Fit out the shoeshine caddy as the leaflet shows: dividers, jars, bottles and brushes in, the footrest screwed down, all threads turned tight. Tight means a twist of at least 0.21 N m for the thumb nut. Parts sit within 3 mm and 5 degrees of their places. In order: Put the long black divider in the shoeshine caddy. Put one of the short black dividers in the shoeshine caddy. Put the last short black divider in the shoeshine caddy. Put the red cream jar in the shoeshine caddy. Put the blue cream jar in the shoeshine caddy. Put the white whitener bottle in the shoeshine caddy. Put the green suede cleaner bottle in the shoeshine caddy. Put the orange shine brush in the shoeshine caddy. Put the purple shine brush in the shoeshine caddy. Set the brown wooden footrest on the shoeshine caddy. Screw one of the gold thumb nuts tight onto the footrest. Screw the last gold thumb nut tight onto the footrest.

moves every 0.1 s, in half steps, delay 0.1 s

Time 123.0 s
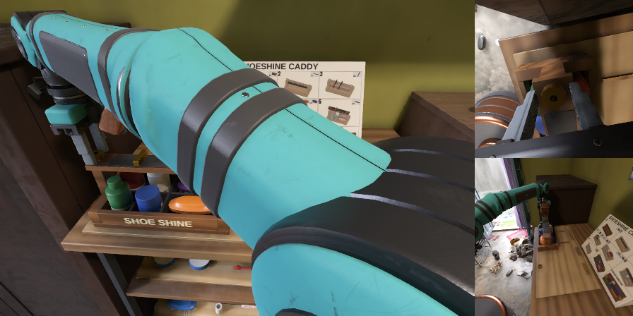C534 R422573363500600500484500599041

R501496496500352500500
R501498498502352501500
R501498498502352501500
R501496499501352501500
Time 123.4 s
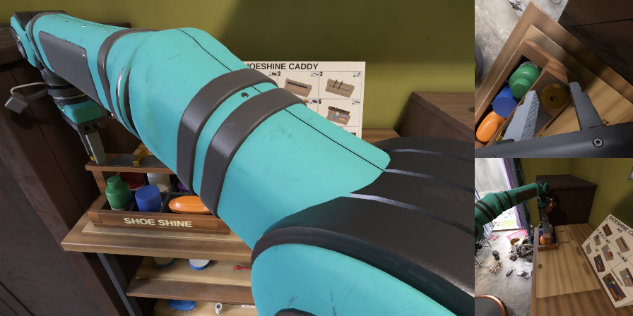C534 R422574362500600500422500562041

R501496497500358500500
R501496497500382500500
R501498496500412500460
R502496496500448500500
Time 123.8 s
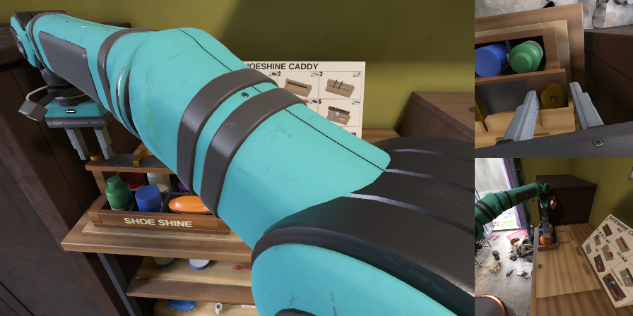C534 R422573362500600500401500486029

hold
hold
R500496498502506500500
R500496498500544500500
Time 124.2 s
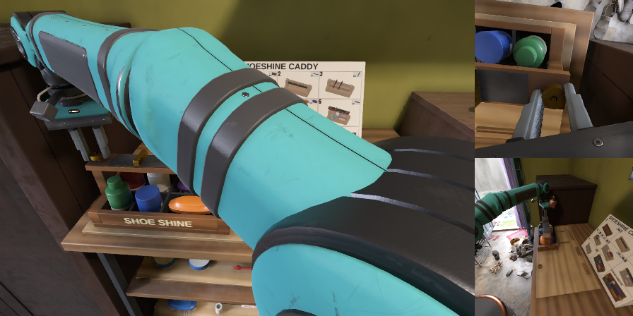C534 R422573362500600500403500476027

R500496498500586500500
R500496498500618500500
R500496498502632500500
R502496498502636500500
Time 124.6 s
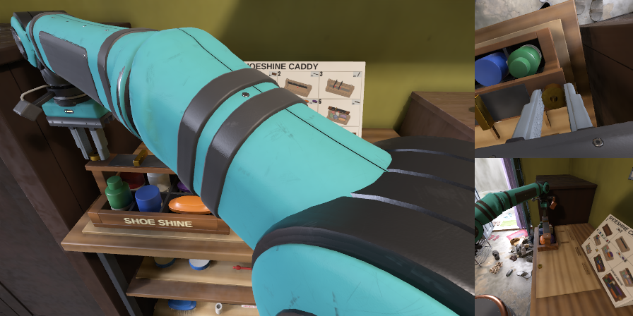C534 R422574362500600500402500522027

R501496497500638500500
R501496497500638500500
R500496497500640500500
R501496498500638500500
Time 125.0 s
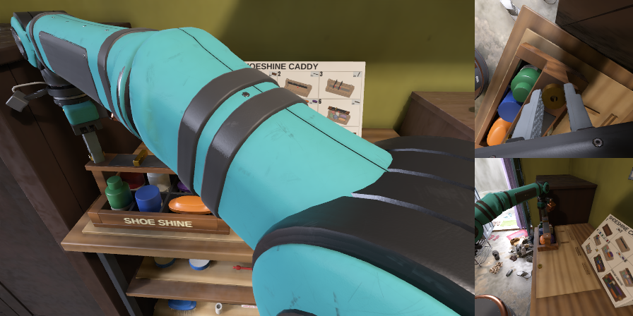C534 R422574362500600500455500589027

R502496496500638500500
R501496496500638500500
R502496498500632500500
R502496498500596500500
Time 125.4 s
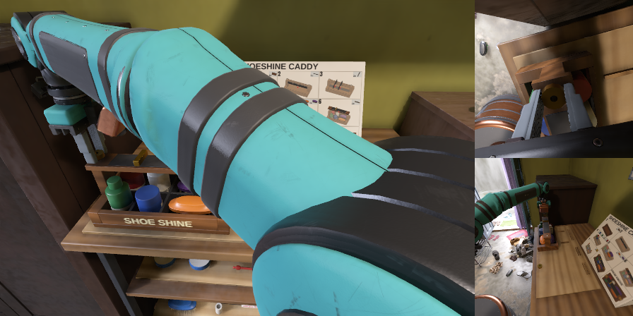C534 R422574362500600500521500598027

hold
hold
R501496497500506500500
hold
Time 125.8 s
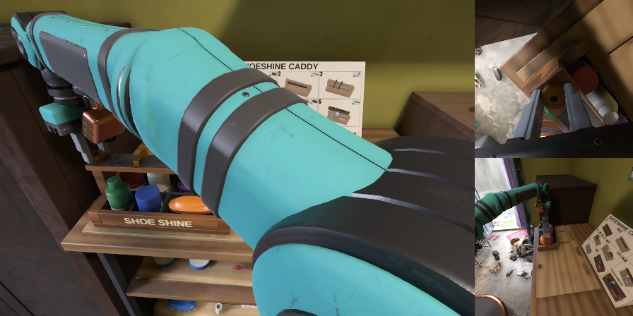C534 R422574362500600500551500586027

hold
hold
R501496497500500500515
R501496497500500500514
hold
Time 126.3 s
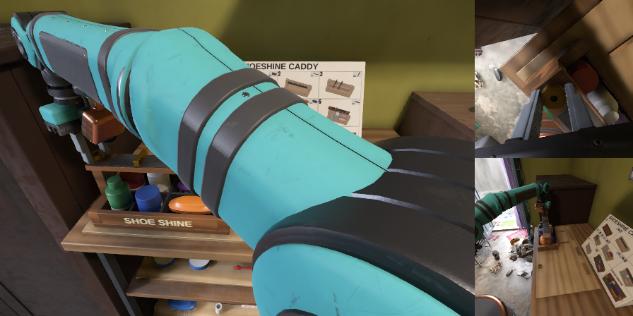C534 R422573362500600500551500586042

hold
R502498496500476500500
R502496496500430500500
R503496496500388500500
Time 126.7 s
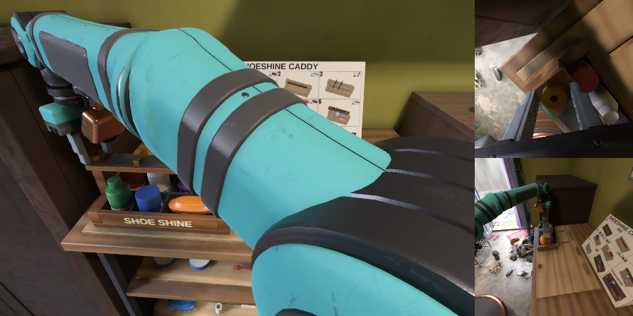C534 R422574362500600500549500587041

R501496497500364500500
R501498498502356500500
R500498498502354500500
R500496498502352500500
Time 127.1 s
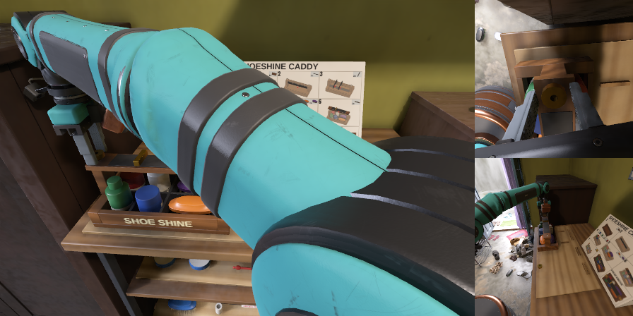C534 R422574362500600500484500599041

R501496498500352500500
R501496498500352500500
R501496496500352500500
R502496496500358500500
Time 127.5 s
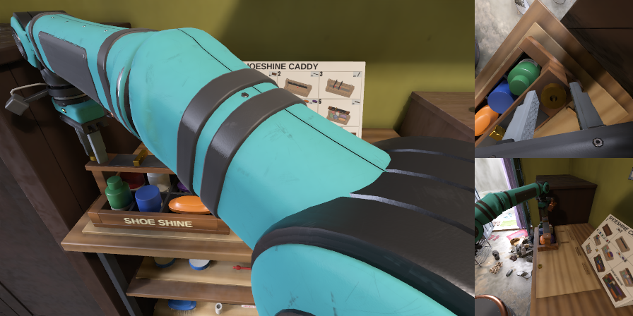C534 R422574363500600500416500554041

R501496497500382500500
R502498498500412500460
R500498498500448500500
hold
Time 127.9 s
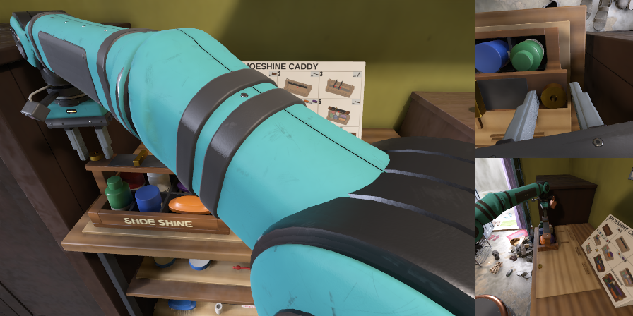C534 R422574362501600500401501486041

hold
hold
hold
hold
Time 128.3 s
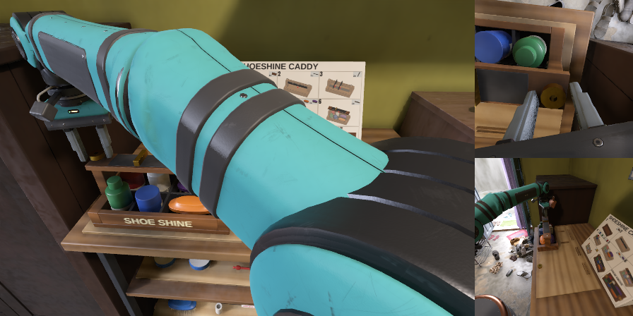C534 R422574362501600500403500476035

hold
R501496496501508502500
R501496496501544502500
R501496496500586500500
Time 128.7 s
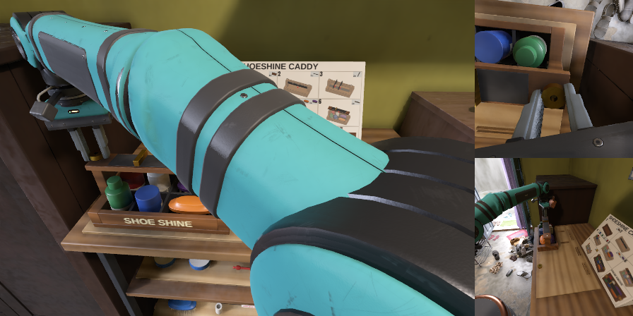C534 R422574362500600500402500478027

R501496496500618500500
R502496496500632500500
R502496498500636502500
R501496497501638502500
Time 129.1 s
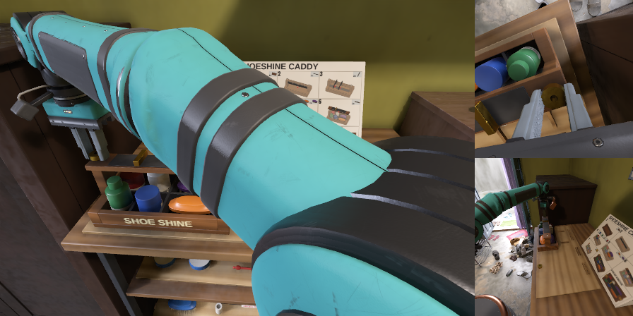C534 R422574362500600500408500540027

R501496497501638502500
R500496497501638502500
R500496497502638501500
R502496496502640501500
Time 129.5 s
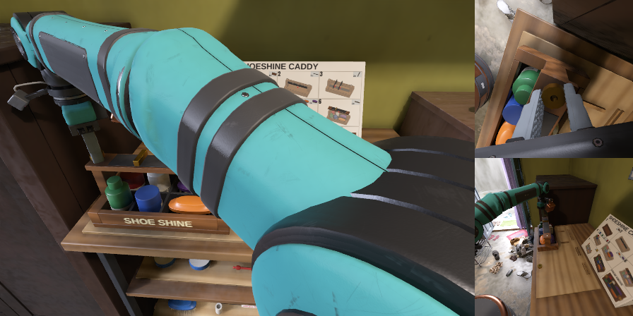C534 R422574362500600500463500593027

R501496496502640501500
R500496498500632500500
R502496498500594500500
R501496497500552500500
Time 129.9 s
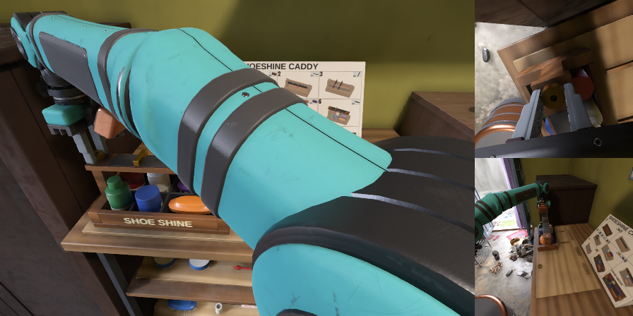C534 R422574362500600500538500592027

hold
hold
hold
hold
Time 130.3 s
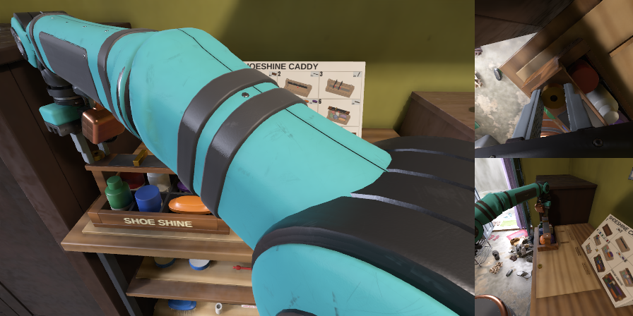C534 R422574362500600500551500586027

R501496497500500500514
hold
hold
hold
R501498497500476500500
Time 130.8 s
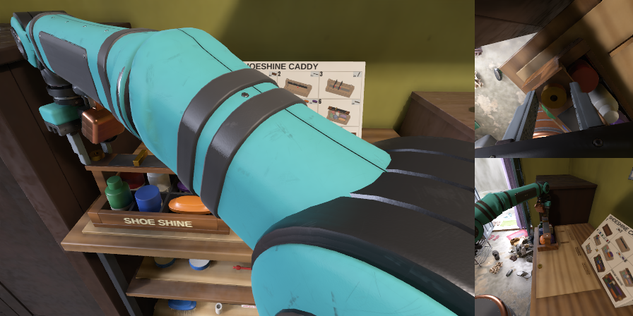C534 R422574362500600500551500586041

R501498497501432502500
R501496497501390502500
R501496497500364500500
R501496498502356500500
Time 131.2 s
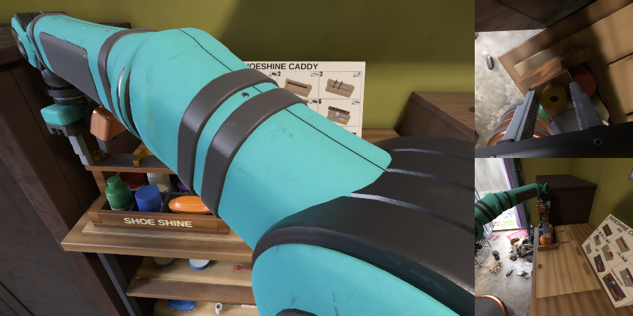C534 R422574362500600500515500599041

R502498498502352500500
R503496496502352500500
R501496496500352500500
R501496498500352500500
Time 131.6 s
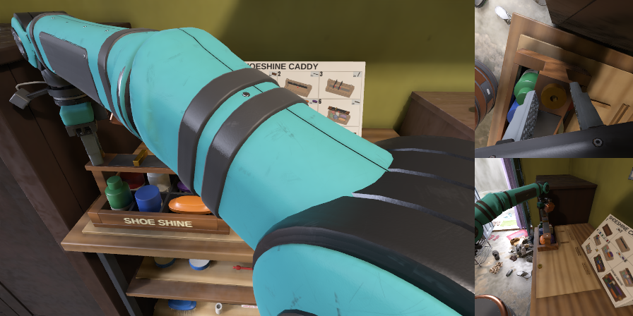C534 R422574362500600500437500577041

R500498497500352500500
R501496497500358500500
R501496497500382500500
R502496498502412500460
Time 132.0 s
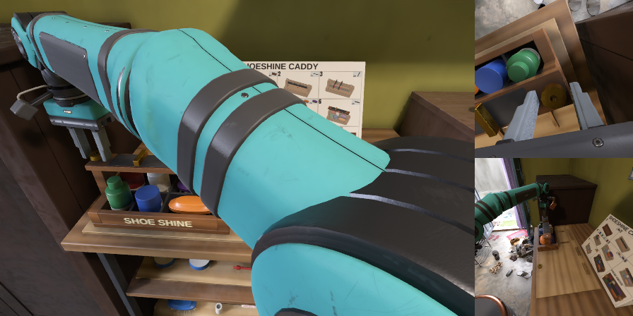C534 R422574362500600500400500506041

R502498498502448500500
hold
hold
R501496496500506502500
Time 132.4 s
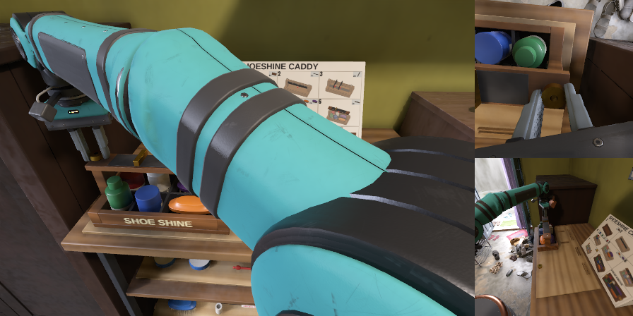C534 R422574363500600500403501476027

R501496496500544502500
R501496496500586502500
R501496496500618502500
R502496496500632502500
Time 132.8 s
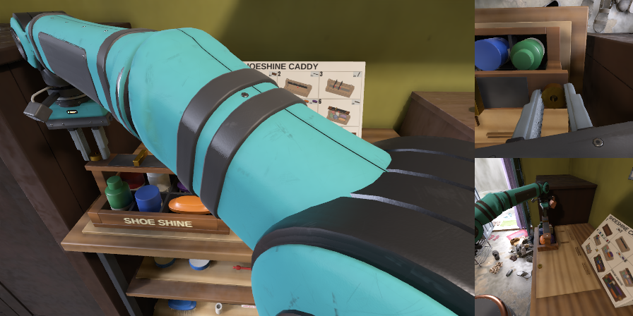C534 R422574363500600500400500495027

R502496498500636502500
R501496497500638500500
R501496497500640500500
R500496497500640500500
